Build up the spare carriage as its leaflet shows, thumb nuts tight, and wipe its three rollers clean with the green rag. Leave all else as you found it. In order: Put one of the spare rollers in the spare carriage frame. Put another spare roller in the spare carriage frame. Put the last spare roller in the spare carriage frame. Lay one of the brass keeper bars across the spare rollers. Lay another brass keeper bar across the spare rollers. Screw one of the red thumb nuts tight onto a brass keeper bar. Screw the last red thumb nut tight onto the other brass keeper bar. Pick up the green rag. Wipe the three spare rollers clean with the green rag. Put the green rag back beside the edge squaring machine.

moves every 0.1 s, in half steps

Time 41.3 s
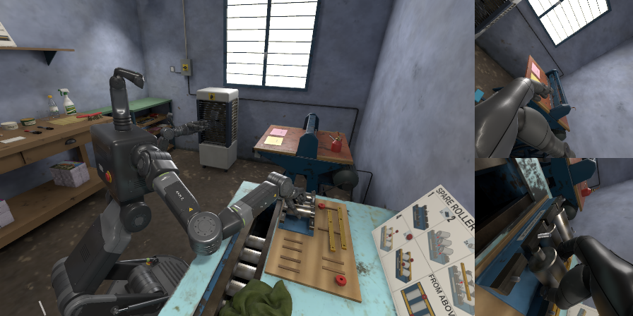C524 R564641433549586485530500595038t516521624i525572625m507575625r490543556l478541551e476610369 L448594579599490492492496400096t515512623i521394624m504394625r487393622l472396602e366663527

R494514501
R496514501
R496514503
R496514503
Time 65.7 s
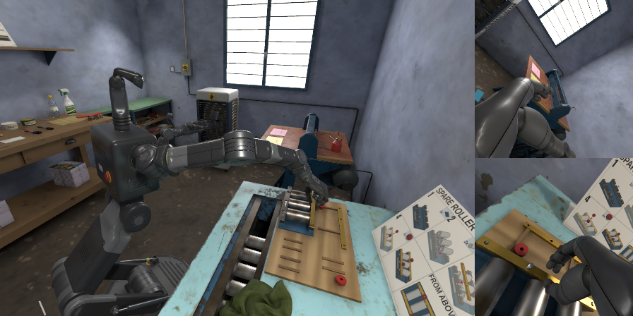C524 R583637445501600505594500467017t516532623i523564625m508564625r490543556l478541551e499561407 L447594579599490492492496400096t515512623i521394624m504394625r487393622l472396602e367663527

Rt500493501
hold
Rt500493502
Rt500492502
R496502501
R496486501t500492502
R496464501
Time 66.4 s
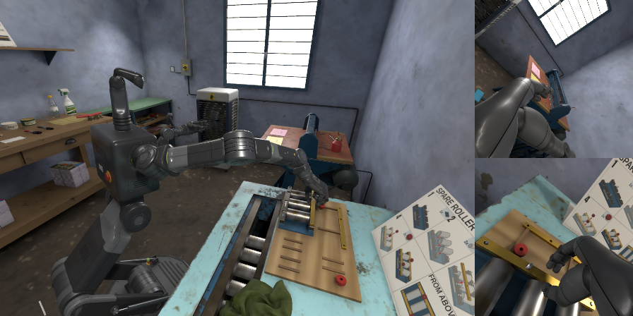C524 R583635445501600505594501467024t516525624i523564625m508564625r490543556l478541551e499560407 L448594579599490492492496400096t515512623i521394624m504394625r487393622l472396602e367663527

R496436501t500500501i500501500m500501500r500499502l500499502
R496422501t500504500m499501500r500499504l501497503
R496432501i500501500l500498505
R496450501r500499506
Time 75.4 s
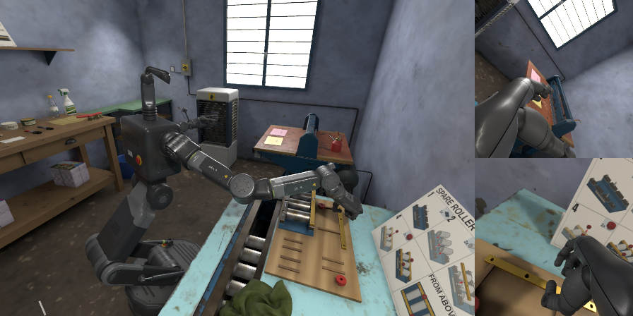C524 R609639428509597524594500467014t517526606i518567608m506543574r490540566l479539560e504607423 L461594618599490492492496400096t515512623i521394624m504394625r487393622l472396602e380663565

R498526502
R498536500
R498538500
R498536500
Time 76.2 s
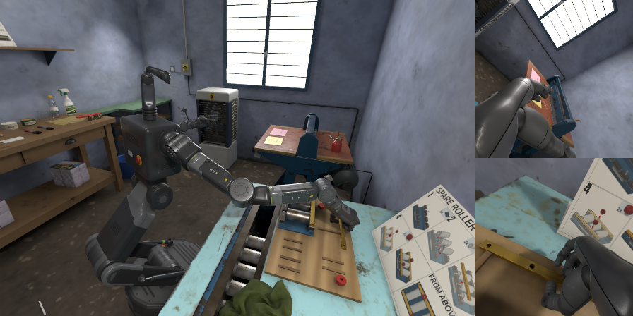C524 R609654428509597524594500467014t517526606i518567608m506543574r490540566l479539560e503613425 L461594618599490492492496400096t515512623i521394624m504394625r487393622l472396602e380663565

R498522500
R496514501
hold
hold
hold
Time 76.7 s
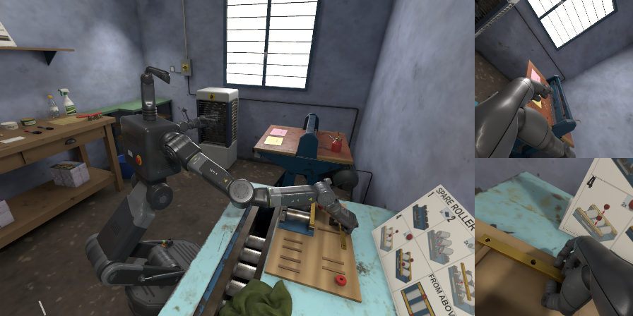C524 R609657428508597524594500467014t517527606i518567608m506543574r490540566l479539560e503614425 L461594618599490492492496400096t515512623i521394624m504394625r487393622l472396602e380663565

Rt500504500i500495500
hold
Ri500495500
Rt500503500i501495500
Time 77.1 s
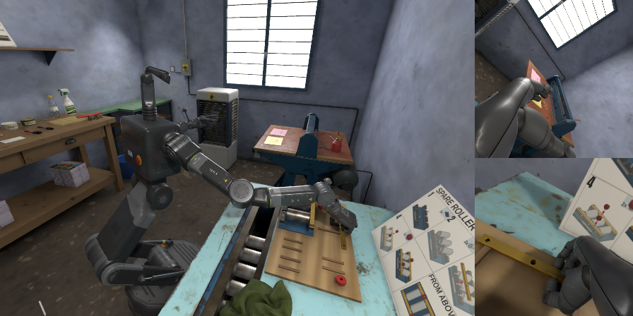C524 R609657428508597524594500467008t518530606i518562608m506543574r490540566l479539560e503614425 L461594618599490492492496400096t515512623i521394624m504394625r487393622l472396602e380663565

Ri501495500
Rt500502500i501495500
R498498502t500499500i500499499
Rt500502498i500496497m500500498r500500498l500500498
Rt501506497i501494496m500500497r500500497
Rt501507497i502493496m500500497l501500497
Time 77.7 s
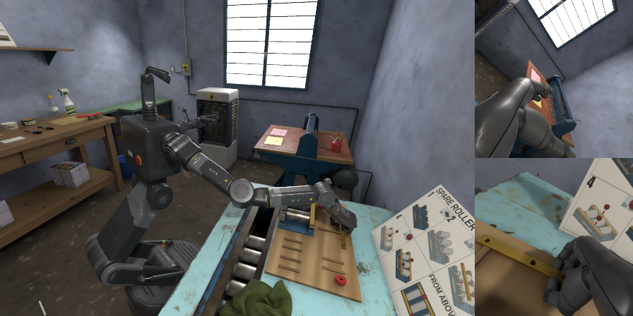C524 R609657428508597524594500467004t518532605i518559607m506543573r490540565l479539558e503614425 L461594618599490492492496400096t515512623i521394624m504394625r487393622l472396602e380663565

Rt501508497i502491496m500500497r500500497
Rm500500497r500500497l501501498
Rt500507497m500500497l500500498
Rt500506497i501492496m500500497r500500497l500500498
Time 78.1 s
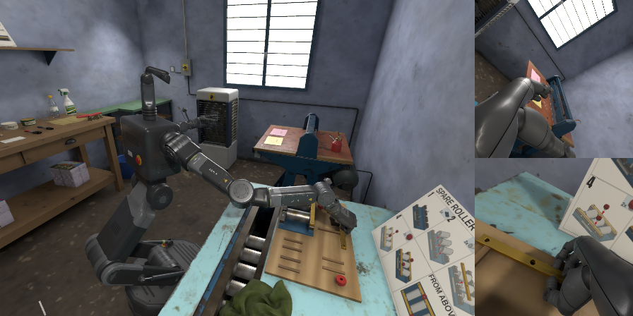C524 R609657428509597524594500467004t518533606i519559608m506544569r490540561l479540556e503614425 L461594618599490492492496400096t515512623i521394624m504394625r487393622l472396602e380663565

Rt500503499i500495498m500500497l500500498
R498486502t500502499m500500497r500500497l500501498
R498464502r499501498l500501498
R498432500m500501498e504468485
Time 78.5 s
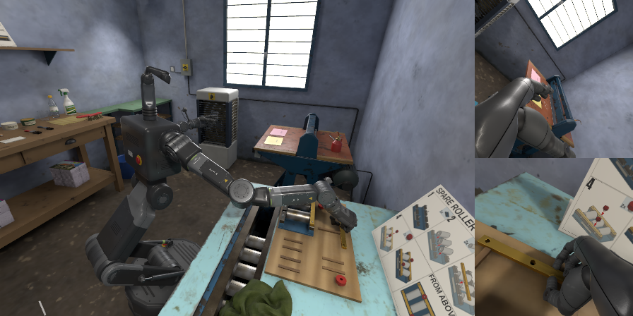C524 R609654428508597524594500467004t518533607i518559608m506544565r490540558l479541553e503614425 L461594618599490492492496400096t515512623i521394624m504394625r487393622l472396602e380663565

R494404497t500504498i501494497r500501499l500501499
R482406488500506500500t500505497i501493496m500501498r500501499l500501499
R473430481500518500500
R466460474500528500500t500506496i501492495r500501499l500500499
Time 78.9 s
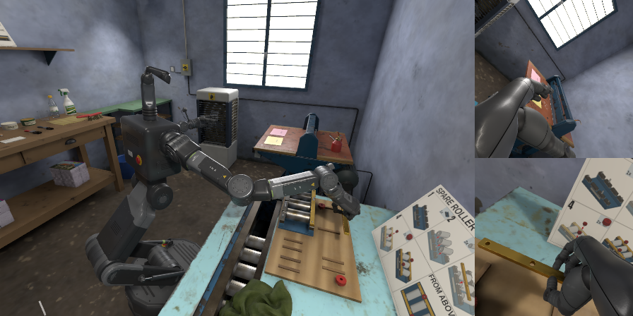C524 R607638426510597523592500462004t518533607i518559608m506545563r490542557l478542552e502606419 L461594618599490492492496400096t515512623i521394624m504394625r487393622l472396602e380663565

R464480473500536500500t501507496i502491495
R462490471500538500500r500501499
R459494469500538500500
R459496467500538502500t500507496
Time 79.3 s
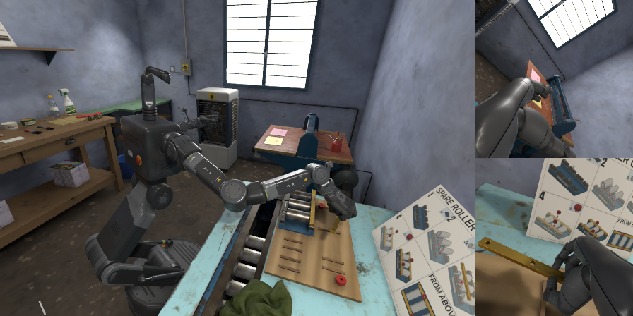C524 R601636420515597520581499442004t518533607i518559608m506545563r490543556l478542551e496609413 L461594618599490492492496400096t515512623i521394624m504394625r487393622l472396602e380663565

R457498465500538502500
R457498465500538500500
R457500465500540500500
R457498467500540500500
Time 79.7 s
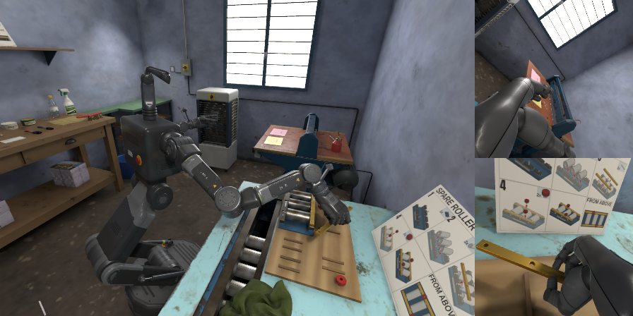C524 R591636412521597515559499419004t518533606i519559608m506545563r490543556l478542551e492615411 L461594618599490492492496400096t515512623i521394624m504394625r487393622l472396602e380663565

R459498467500538502500
R459500467500538502500e489510495
R457500467500538500500e489508493
R457500467500538500500
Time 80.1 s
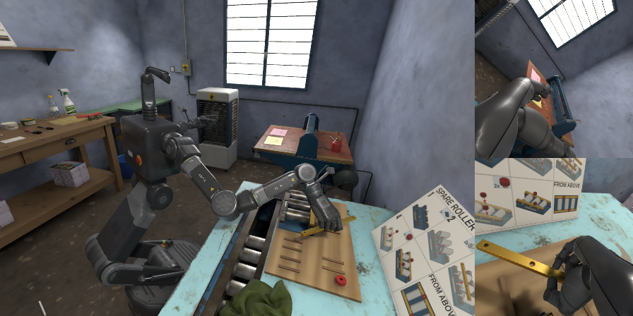C524 R584636405524596510538500408004t518533606i519559608m506545563r490543556l478542551e489618410 L461594618599490492492496400096t515512623i521394624m504394625r487393622l472396602e380663565

R459498467500538502500
R459500467498540502500
R459498469498538502500
R459500467500538502500
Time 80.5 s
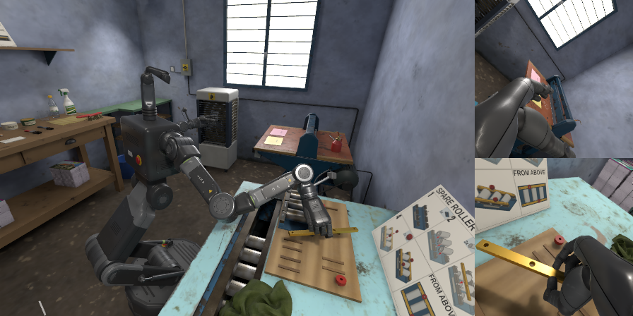C524 R576637398526597502511499401004t518533606i519559608m506545563r490543556l478542551e487620410 L461593618599490492492496400096t515512623i521394624m504394625r487393622l472396602e380663565

R459498467500538500500
R459500469500540500500
R462502471500538500500
R468510474500534502500
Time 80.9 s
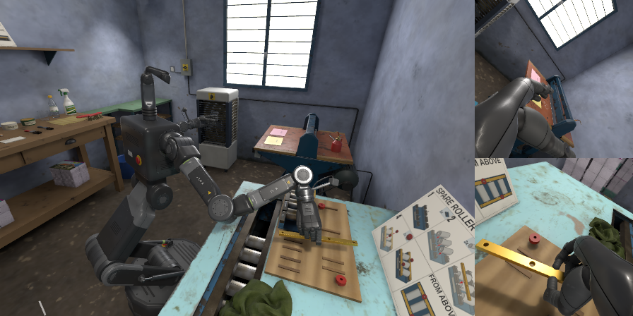C524 R567637390526596495480500402004t518533606i519559608m506545563r490543556l478542551e487622411 L461593618599490492492496400096t515512623i521394624m504394625r487393622l472396602e380663565

R473520479498526502500e496504499
R480528487498518500500e494508499
R489536493500508500500e488516502
R496528499
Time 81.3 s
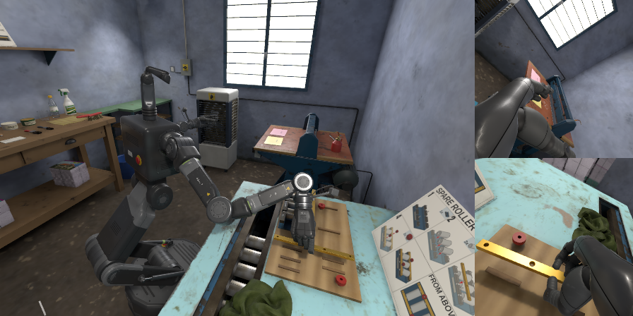C524 R563643386524597491467500406004t518533606i519559608m506545563r490543556l478542551e485624411 L461593618599490492492496400096t515512623i521394624m504394625r487393622l472396602e380663565

R496514501
R498498502
hold
hold
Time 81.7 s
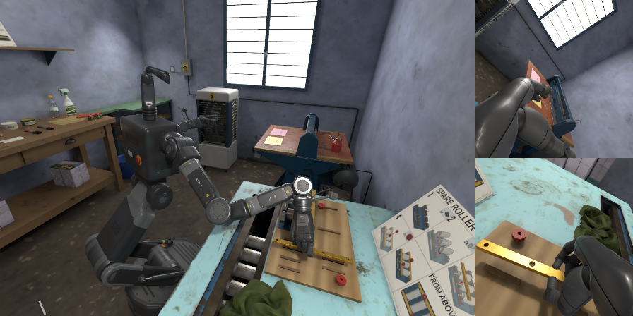C524 R562646386524597491467500406004t518533606i519559608m506545563r490543556l478542551e484625411 L461593618599490492492496400096t515512623i521394624m504394625r487393622l472396602e380663565

hold
R501510504499504496500
R499524506499506492500
R499530504499504492500
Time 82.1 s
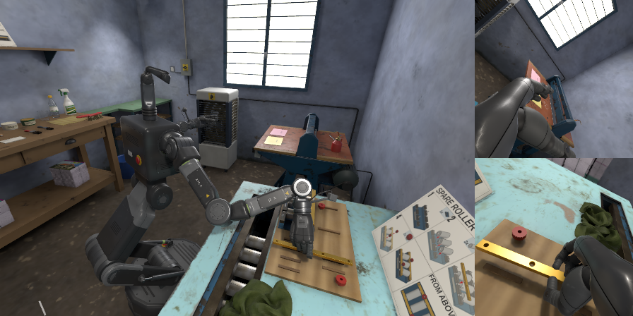C524 R563649386526596491465501406004t518533606i519559608m506545563r490543556l478542551e484627412 L461593618599490492492496400096t515512623i521394624m504394625r487393622l472396602e380663565

R498526502499502494500
R498522502
R498522502t501505497i501493496
R500512502t500502499i500498499
